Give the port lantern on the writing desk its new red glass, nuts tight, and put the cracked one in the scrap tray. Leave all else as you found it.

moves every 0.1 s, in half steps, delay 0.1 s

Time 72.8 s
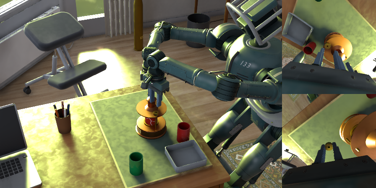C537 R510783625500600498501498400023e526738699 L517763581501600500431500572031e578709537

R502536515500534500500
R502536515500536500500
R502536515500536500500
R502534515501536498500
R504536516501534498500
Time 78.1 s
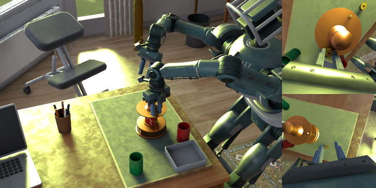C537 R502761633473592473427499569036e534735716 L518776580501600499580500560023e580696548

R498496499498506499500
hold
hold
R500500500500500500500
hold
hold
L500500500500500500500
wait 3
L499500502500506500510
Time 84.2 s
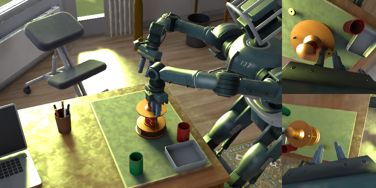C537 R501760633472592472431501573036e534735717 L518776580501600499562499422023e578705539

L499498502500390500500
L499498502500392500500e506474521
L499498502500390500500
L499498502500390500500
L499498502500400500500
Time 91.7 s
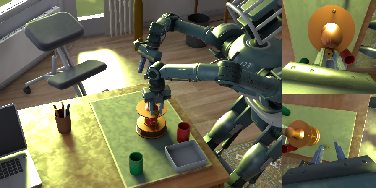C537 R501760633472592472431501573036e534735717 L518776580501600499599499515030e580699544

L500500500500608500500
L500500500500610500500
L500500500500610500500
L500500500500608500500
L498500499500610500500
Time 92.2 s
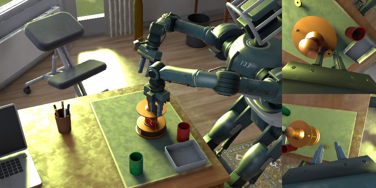C537 R501760633472592472431501573036e534735717 L518776580501600499563499422030e578705539

L501502498500610500500e499514491
L501500498500610500500
L500500500500610500500
L500500500500610500500
L500500500500608500500
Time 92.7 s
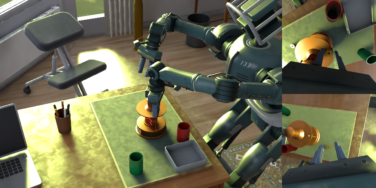C537 R501760633472592472431501573036e534735717 L518776580501600499465500406030e578710536

L500500500502610501500
L500502500500610500500
L500500500500610500500e497512497
L502500501500608500500
L500500500500608500500
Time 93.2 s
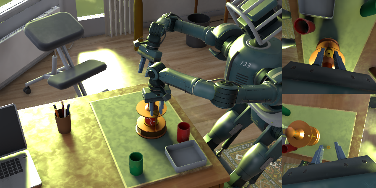C537 R501760633472592472431501573036e534735717 L518776580501600499401501484030e577715534

L500502500500610500500
L500500500500610500500e496508501
L500500500500610500500
L499500502500610500500
L500500500500608500500
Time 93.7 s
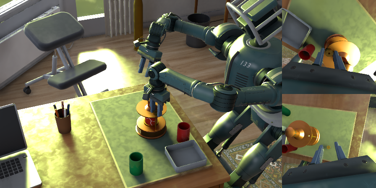C537 R501760633472592472431501573036e534735717 L518776580501600499436501577030e576718533

L500500500500610500500
L500500500500602500489
L500500500500560500500
L500500500500508500500
L500500500500452500500e501488502
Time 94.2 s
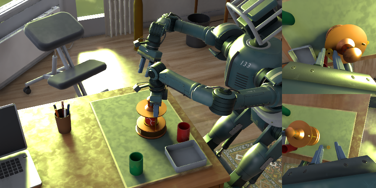C537 R501760633472592472431501573036e534735717 L518776580501600499509501600025e576721533

L500500500500410500500
L500500500500394500491
L500500500500392500500
L500500500500390500500
L500500500500388500500
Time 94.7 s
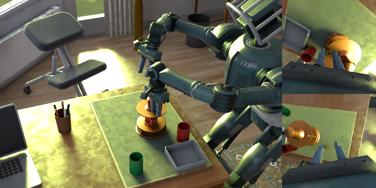C537 R501760633472592472431501573036e534735717 L518776580501600499430501571024e576719533

L500500500500390500500e503484503
L500500500500392500500
R500500500 L500500500500392500500
L500500500500390500500
L500500500500390500500e502482507
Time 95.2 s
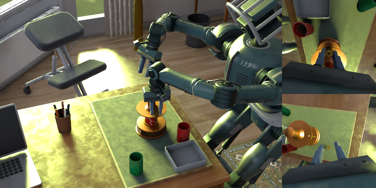C537 R501760633472592472431501573036e534735717 L518776580501600499403500475024e577715534

L500500500500392500500
L500500500500390500500
L500500500501390498500
L502500501500390500500
L502500501500390500500e505476510
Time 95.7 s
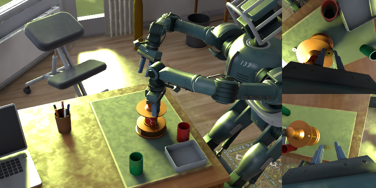C537 R501760633472592472431501573036e534735717 L518776580501600499474500404024e577711536

L502500501501392498500
L502500501500392500500
L502500501500390500500
L501500502501390498500
L501500502501390498500
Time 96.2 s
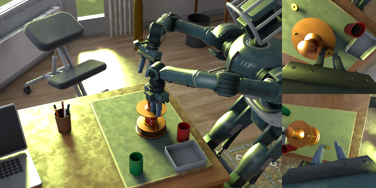C537 R501760633472592472431501573036e534735717 L518776580501600499570499428024e578706539

L499500502500390500500
L499500502500390500500e504474520
L499498502500390500500
L499498502500390500500
L499498502500398500500
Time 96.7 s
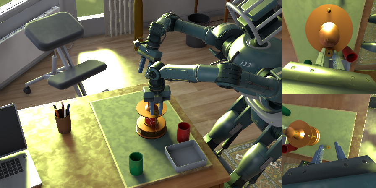C537 R501759633472592472431501573036e534734717 L518776579501600499597499525024e580700543

L499498502500438500500
L499498502500478500500
hold
hold
L499498502500504500510
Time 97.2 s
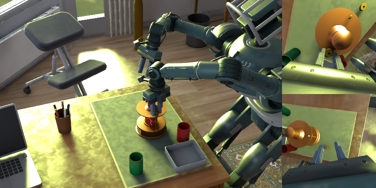C537 R501760633472592472431501573036e534734717 L518776579501600499580500560024e580697546

L499498502500514500506
L499500502500550500500
L499502498500586500500
L499500498500600500500
L500500500500602500500
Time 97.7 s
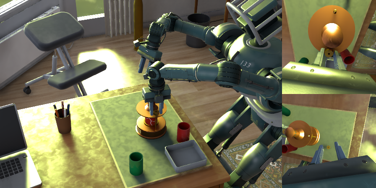C537 R501760633472592472431501573036e534734717 L518776580501600499598499518030e579699544

L500500500500602500500
L500500500500602500500
L500500500500602500500
L502500501500602500500e497516491
L500500500500602500500
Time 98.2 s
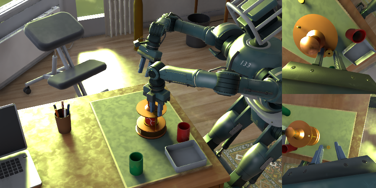C537 R501760633472592472431501573036e534734717 L518775580501600499570499429030e578705539

L501500498500604500500
L500500500500604500500
L500502500500604500500
L500500500500602500500
L500500500500602500500e497510497
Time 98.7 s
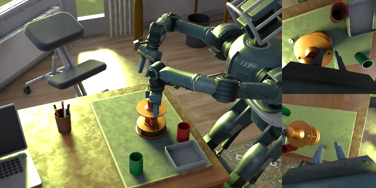C537 R501759633472592472431501573036e534735717 L518776580501600499479499402030e578710536

L500500500500604500500
L500500500500604500500
L500500500500602500500
L500500500500602500500
L500502500501602498500
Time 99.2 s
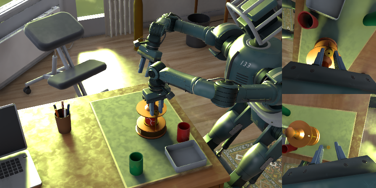C537 R501760633472592472431501573036e534735717 L518775580500600499407500463030e577714535

L500500500500602500500
L500500500500602500500e499508498
L500500500500604500500
L500500500500604500500
L500500500500602500500
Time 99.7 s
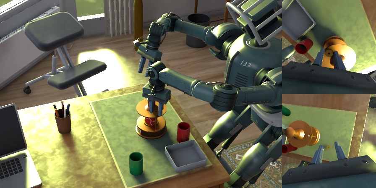C537 R501759633472592472431501573036e534734717 L518775580501600499418501557030e576718534

L500502500500602500500
L500500500500604500500
L500500500500602500500e498504501
L500500500501596498489
L500500500500556500500
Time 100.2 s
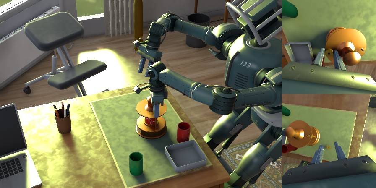C537 R501760633472592472431501573036e534735717 L518775580501600499500501600030e576721533

L500500500500508500500
L500500500500456500500
L500500500500416500500
L500500500500400500491
L500500500500396500500
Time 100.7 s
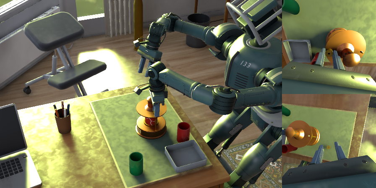C537 R501760633472592472431501573036e534735717 L518775580501600500473501596025e576720533

L500500500500396500500e503484503
L500500500500398500500
L500500500500398500500
L500500500500396500500
L500500500500396500500
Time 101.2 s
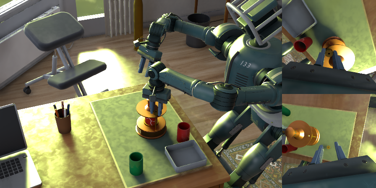C537 R501760633472592472431501573036e534735717 L518775580501600500405501531024e577717534

L500500500500396500500
L500500500501398498500e502482507
L500500500501398498500
L500500500500396500500
L500500500500396500500
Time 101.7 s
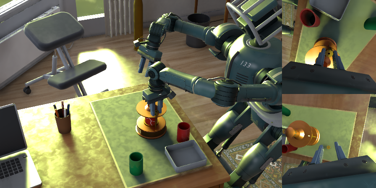C537 R501759633472592472431501573036e534735717 L518775580501600500422500438024e577713535

L500500500501396498500
L500500500500398500500
L500500500500398500500
L500500500500398500500e503478511
L500500500500396500500
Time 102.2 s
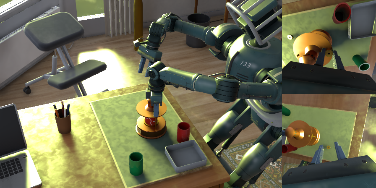C537 R501760633472592472431501573036e534735717 L518775580501600500508500400024e578710536

L500500500500396500500
L500500500501398498500
L499498502501398498500
L499498502500396500500
L499496502500396500500
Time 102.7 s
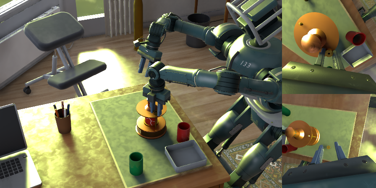C537 R501760633472592472431501573036e534735717 L518775580501600500587499451024e579705539

L500496500500396500500
L500496500500402500500e504474520
L500496500500438500500
L500496500500476500500
L500498500
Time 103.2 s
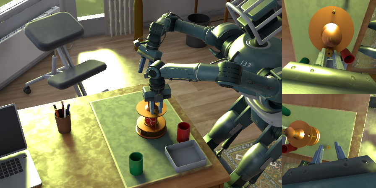C537 R501759633472592472431501573036e534734717 L518774580501600500596500527024e580699543

hold
L500498500500500500500
L500500500
R501500496500500500528 L500496500
R506500481 L500482500
R512500462 L499468496500502500500
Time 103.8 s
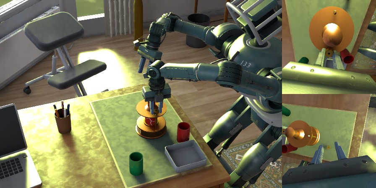C537 R501760633472592472431501573042e534734716 L518774580501600500596499528024e580699543

R520502435 L492480479500512500500
R529502413 L484500462500524500500
R533502399 L480518450500532500500
R532502401 L478528447500534500500
R527502410 L480536450498534499500
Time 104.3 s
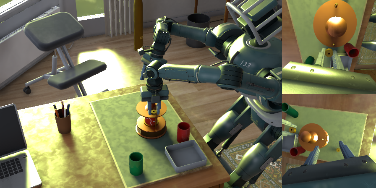C537 R507760613473592472431501573064e526733699 L515772573501600500599499512024e580700540

R524502422 L482540455498534499500
R519502445 L485546460499534502500
R512500468 L485552466499536502500
R505500483 L488556471500536500500
R503500490 L489558474500534500500
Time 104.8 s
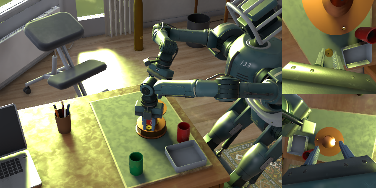C537 R513760595473592473431501573064e523732682 L510784561501600499598499479024e578710535

L489560474500534500500
L489560476500534500500
L491558481499528502500
L494556486499520502500
R500500500 L497542491500510500500
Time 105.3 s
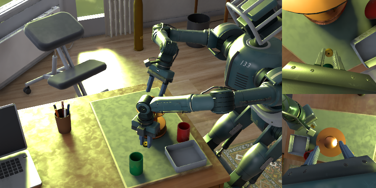C537 R513760594473592472431501573064e523732680 L507800554501600500586499450024e575722533

L499528498500504500500
L500516500
L499508502
L500504500
hold
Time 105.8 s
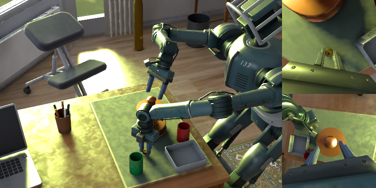C537 R513760594473592472431501573064e523732680 L507808553501600500584499445024e574727534

hold
R495512496 L500502500500500500511
R492524493
R488536490
R486544490
R486538490
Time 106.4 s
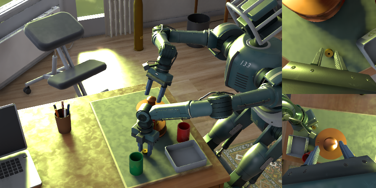C537 R512765593473592472431501573064e523734680 L507808553501600500584499445035e574727534

R490530491
R495516494499500502500
R498504499
hold
R500500500500500500461
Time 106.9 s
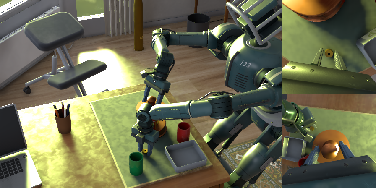C537 R510772591472592472431501573064e523737679 L507808553501600500584499445035e574727534

R500500500
hold
hold
hold
hold
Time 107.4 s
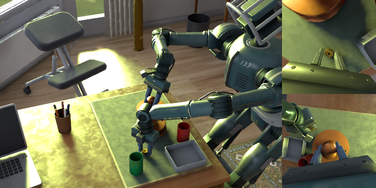C537 R509772591472592472431501573041e523737679 L507808553501600500584499445035e574727534

R500498500
R500484500
R498470501 L500496500
R480466511 L502478501
R460468521 L501460502500504500540
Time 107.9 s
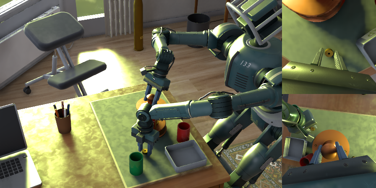C537 R509768591472592472431501573041e523736679 L507807553501600500584499445035e574727534

R435478536 L501452511501516502540
R415488545 L503454518504528507537
R406492549 L504456520503534509500
R408492549 L504460522503536509500
R415492545 L504462522503536509500
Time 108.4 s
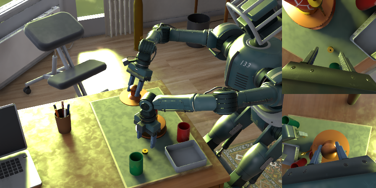C537 R488764603472592472431501573041e523735686 L508795557495600502570505428072e577720531

R426492538 L504460522503536509500
R448492528 L504460522501536509500e515476492
R469494518 L504462520501536511500e515476492
R485496508 L504462520501534511500
R493498502 L504462522501534511500
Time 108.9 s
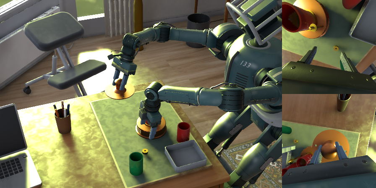C537 R473762611472592472431501573041e524734688 L509784563488599507540512409078e581714528

R498498501 L505464525500536513500
L507468525498536512500
L506472527498534512500
L507480531498534512500
L508486536498534512500
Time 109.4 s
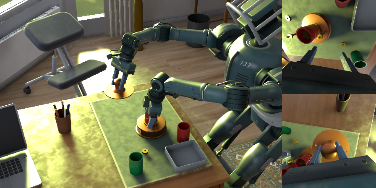C537 R472762611472592472431501573041e524734688 L510775570480597512506514401078e585710525

L509492538498534514500
L510496543496534513500
L510498543496534513500
L512500543495534515500
L510500543495532515500
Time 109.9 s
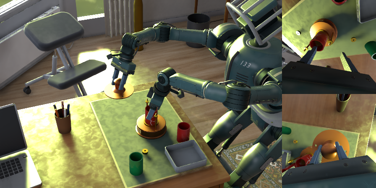C537 R472762611472592472431501573041e524734688 L513773581472594517472509404078e586710524

L509498540496530513500
L510500536494526513500
L507500525495518509500
L504498516498512506500
L501500509499506502500
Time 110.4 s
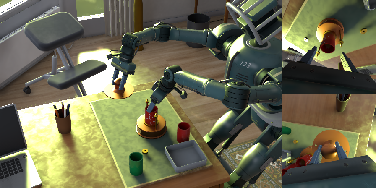C537 R472762611472592472431501573041e524734688 L515773590466592521450501414078e585709526

L501500502499504502500
L502500501
L500500500500500500500
hold
L500500500
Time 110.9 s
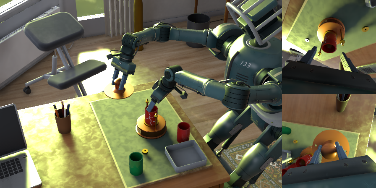C537 R472762611472592472431501573041e524734688 L515773591466591521447500415078e585709526

L500502500
L495516503e494502506
L488532507e485508514
L483544509
L480552511
L482548511
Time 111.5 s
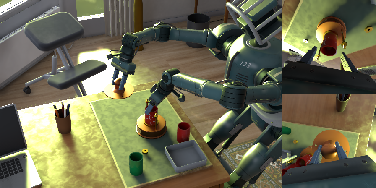C537 R472762611472592472431501573041e524734688 L513779592466592521447500415078e582711528

L485536508499500502500
R500498500 L493520504
hold
L500500500
L500500500500500500473
